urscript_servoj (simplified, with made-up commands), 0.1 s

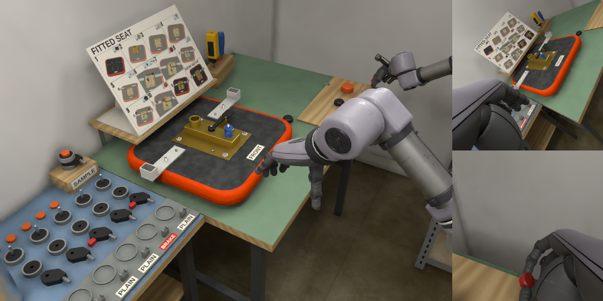R joints -13 34 58 -22 -37 142, 310 -692 25, 47 -13 -87, -24 -97 2, 8, tips 16 29 108, 22 60 110, 5 44 68, -12 41 61, -27 39 55. L joints 10 36 124 52 -89 -18, 475 325 325, 6 6 -100, -74 67 0, 96, tips 15 12 123, 26 -105 124, 5 -106 125, -16 -106 122, -40 -102 103. Torso joints 578. Base. Camera 412 939 893, 25 -75 -62, -96 -29 -3
right: servoj([-0.2341, 0.6013, 1.0115, -0.3862, -0.6392, 2.4774])
right: rq_move(234)
right: set_thumb([0.016, 0.029, 0.108])
right: set_index([0.022, 0.060, 0.110])
right: set_middle([0.005, 0.044, 0.068])
right: set_ring([-0.012, 0.041, 0.061])
right: set_little([-0.027, 0.039, 0.055])
left: servoj([0.1732, 0.6222, 2.1606, 0.9138, -1.5595, -0.3092])
left: rq_move(0)
left: set_thumb([0.015, 0.012, 0.123])
left: set_index([0.026, -0.105, 0.124])
left: set_middle([0.005, -0.106, 0.125])
left: set_ring([-0.016, -0.106, 0.122])
left: set_little([-0.040, -0.102, 0.103])
set_torso([0.578])
set_base([0.000, 0.000, 0.0000])

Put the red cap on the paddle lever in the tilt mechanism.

right: servoj([-0.3124, 0.6236, 1.2282, -0.2884, -0.7164, 2.2950])
right: rq_move(243)
right: set_thumb([0.016, 0.032, 0.107])
right: set_index([0.022, 0.058, 0.109])
right: set_ring([-0.011, 0.042, 0.061])
left: servoj([0.1739, 0.6219, 2.1604, 0.9130, -1.5603, -0.3097])
